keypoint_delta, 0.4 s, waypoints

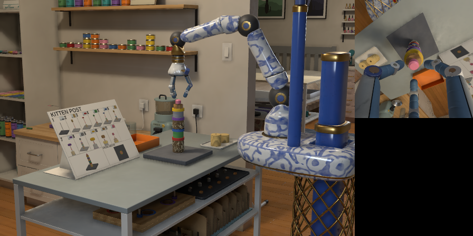R 4 322 2261, 0 100 0, -100 0 5, 47, tips 0 -31 147, 28 16 147, -28 16 147. Base. Camera 620, 0 19 98, 100 0 0

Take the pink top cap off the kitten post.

R500512500474500501527500498t500515495i482489493m518489493 B500500500
